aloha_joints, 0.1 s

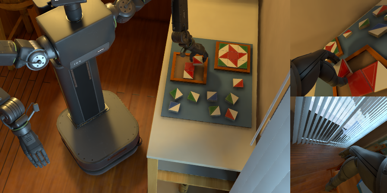R joints 16 127 -17 124 104 -39 29, 422 -380 386, 0 0 -100, 100 0 0, 81, tips 13 -10 103, 18 89 104, 3 90 105, -11 90 102, -24 88 86. L joints 58 103 -112 122 11 -52 122, 265 520 66, 1 1 -100, -56 -83 -1, 46, tips 13 -10 104, 20 -69 105, 5 -69 105, -8 -34 48, -18 -34 43. Torso joints 744. Base. Camera 1101 -382 1677, -43 29 -85, 58 82 -1
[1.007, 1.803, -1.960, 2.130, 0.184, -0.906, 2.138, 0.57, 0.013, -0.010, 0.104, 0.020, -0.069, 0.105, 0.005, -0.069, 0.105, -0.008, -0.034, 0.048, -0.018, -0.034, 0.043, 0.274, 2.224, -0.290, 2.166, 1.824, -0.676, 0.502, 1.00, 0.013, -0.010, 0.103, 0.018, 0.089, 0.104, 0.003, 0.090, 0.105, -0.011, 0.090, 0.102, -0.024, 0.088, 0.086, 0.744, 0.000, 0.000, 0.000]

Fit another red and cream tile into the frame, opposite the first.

[0.985, 1.890, -2.071, 2.164, -0.044, -0.782, 2.187, 0.39, 0.014, -0.018, 0.104, 0.020, -0.064, 0.104, 0.005, -0.064, 0.104, -0.008, -0.035, 0.047, -0.018, -0.035, 0.042, 0.273, 2.224, -0.290, 2.166, 1.822, -0.674, 0.504, 1.00, 0.013, -0.010, 0.103, 0.018, 0.089, 0.104, 0.003, 0.090, 0.105, -0.011, 0.090, 0.102, -0.024, 0.088, 0.086, 0.744, 0.000, 0.000, 0.000]
